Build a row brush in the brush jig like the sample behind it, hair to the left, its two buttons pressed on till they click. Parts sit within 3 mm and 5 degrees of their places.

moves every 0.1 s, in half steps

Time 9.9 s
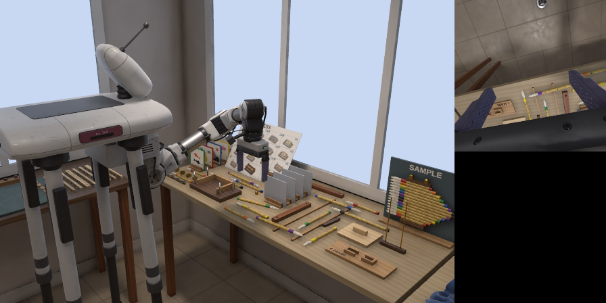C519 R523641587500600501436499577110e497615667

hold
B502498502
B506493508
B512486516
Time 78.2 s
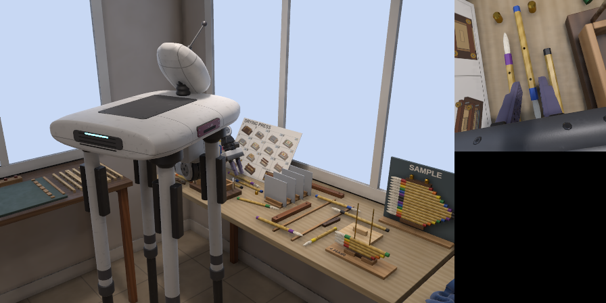C519 R517709752533586462425500434026e428669718

hold
hold
hold
R508512493
R515526487
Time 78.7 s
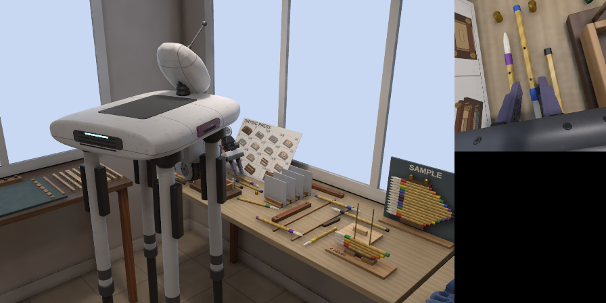C519 R517710752533586462425500434026e428670718

R513536486
R505536495502500500500
R500532500
R500526500
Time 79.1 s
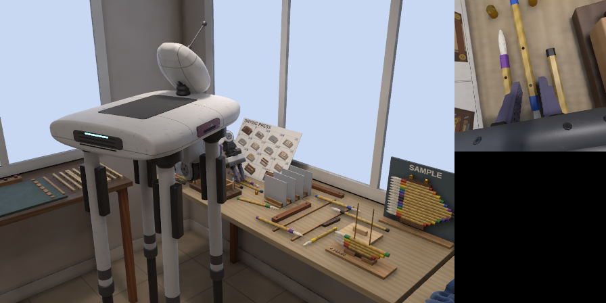C519 R519717750533587463425500434026e429673717

R500516500
R500510500
hold
hold
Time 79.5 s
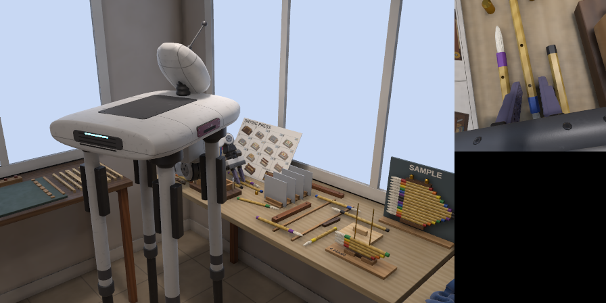C519 R519720750533587463425500434026e429674717

hold
R500500500500500500474
hold
hold
hold
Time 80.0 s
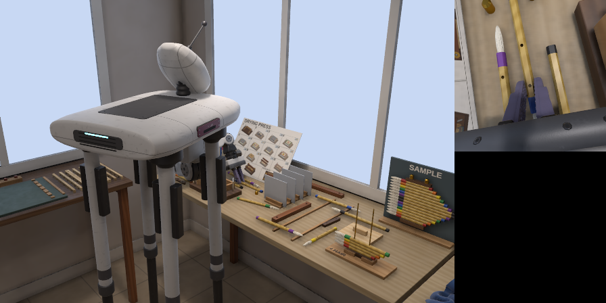C519 R519720750533587463425500434014e429674717

hold
hold
R500490500
R500474500
R500444500
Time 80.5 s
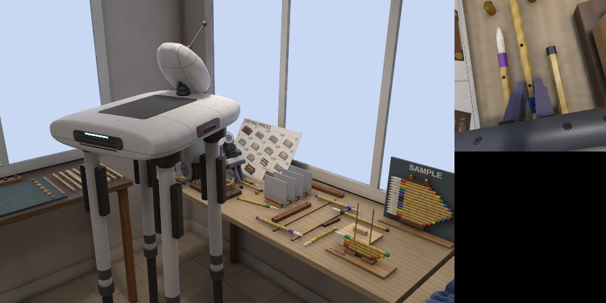C519 R519718750533587463425500434013e429673717

R500412498
R501384496
R504372491
R510368482
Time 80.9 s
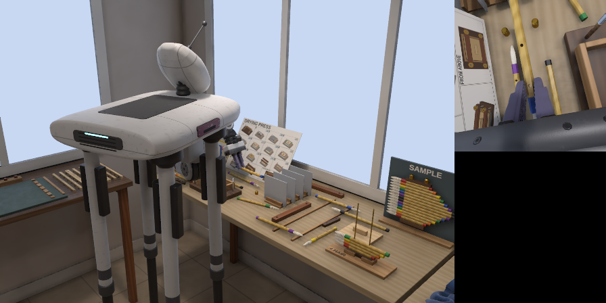C519 R519696750533587463425500434013e428663719

R516372471
R526380452
R535394434498500500500
R545414415
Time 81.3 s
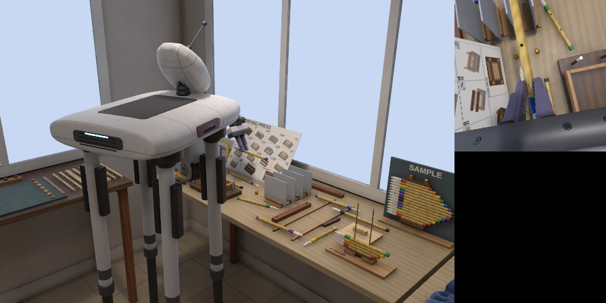C519 R524672741533587463425500434013e431650721

R554432401
R560450392
R561462388
R561470384e529462508
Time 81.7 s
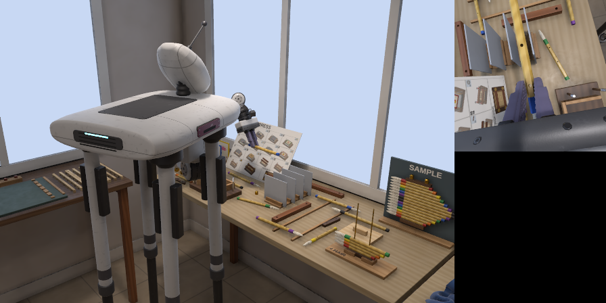C519 R536660720533587463425500434013e435643723

R562476382e539462510
R564482383e548464512
R564486383e557462512
R564488383
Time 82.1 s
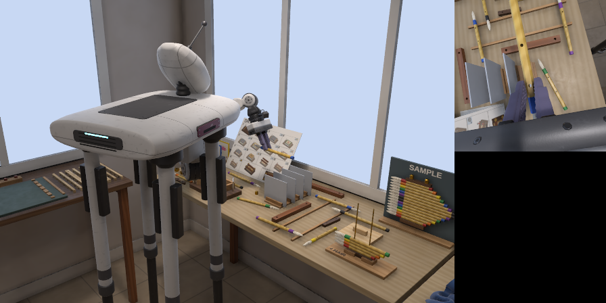C519 R548656696533587463425500434013e444634725

R564490383
R566492383
R566492383
R564494381
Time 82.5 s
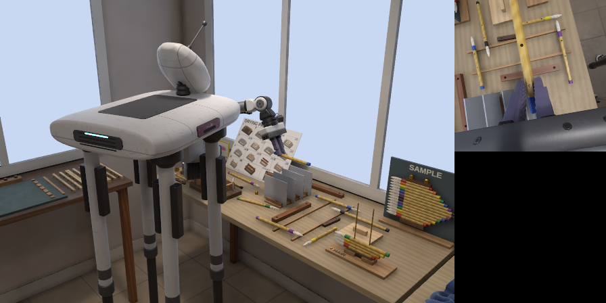C519 R561654671532587463425500434013e461624726

R564496381
R564498383e617476488
R566498383e635508490
R566498383e638506478
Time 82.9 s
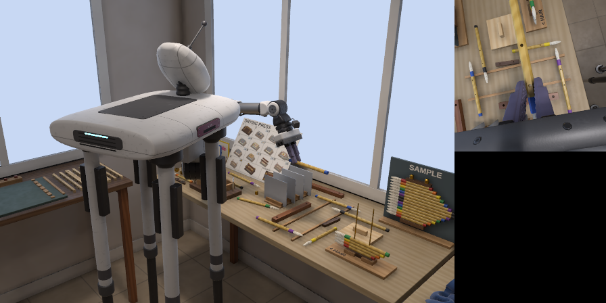C519 R574653647533587463425500434013e485619723

R566498381e637502464
R564498381e633502453
R564502383498500500500e632516444
R566504383e619500431
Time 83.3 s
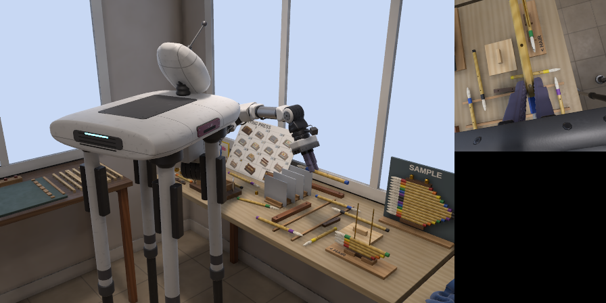C519 R585653626532587463425500434013e512620714

R566504383e613502422
R566504383e608510415
R565508385e599510409
R559512394e578500410
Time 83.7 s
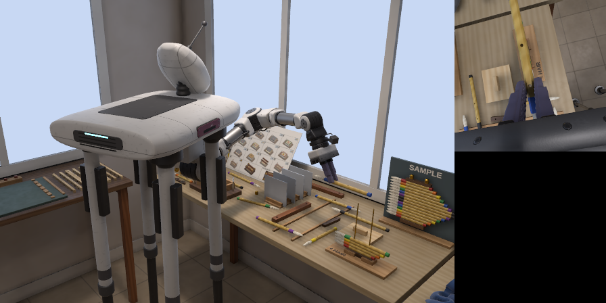C519 R599655599532587463425499434013e534621696

R550518408
R538524437
R523526468
R510522490
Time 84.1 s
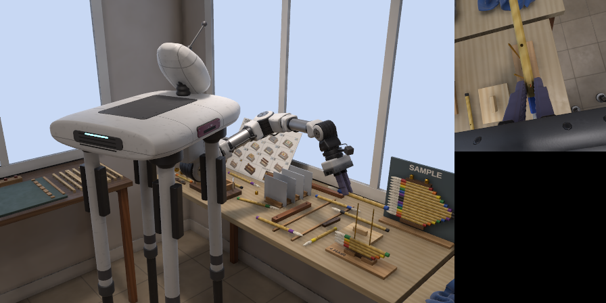C519 R607659585532587463425500434013e544621684

hold
hold
R502500502
hold
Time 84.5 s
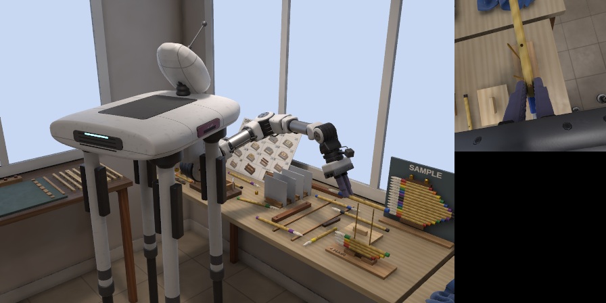C519 R607660584533587463425500434013e544622684

hold
R522504501500498500500
R543510501
R547514502
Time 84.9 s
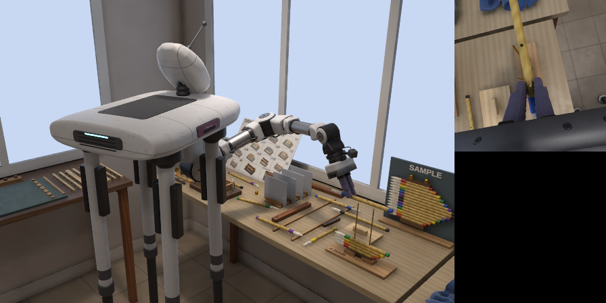C519 R611661584533587463426500433013e545623682

R536512502
R522512501
R508512500
R502512500
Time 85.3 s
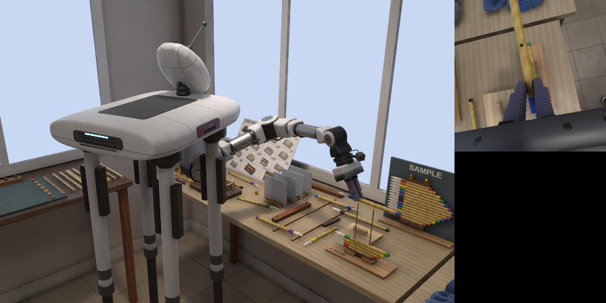C519 R616664585533587463426500433013e547625680

R500510500
R500512500
R500510500
R500508500
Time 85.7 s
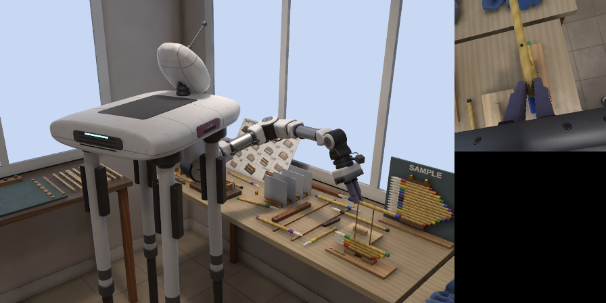C519 R616666585533587463426500433013e547626681

hold
hold
hold
R500518500
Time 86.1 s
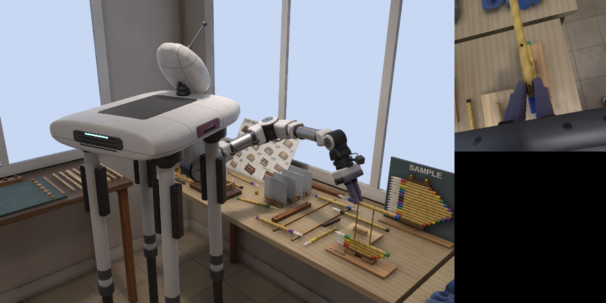C519 R616667585533587463426500433013e547626681

R500542500
R500570500
R500584500
R500594500
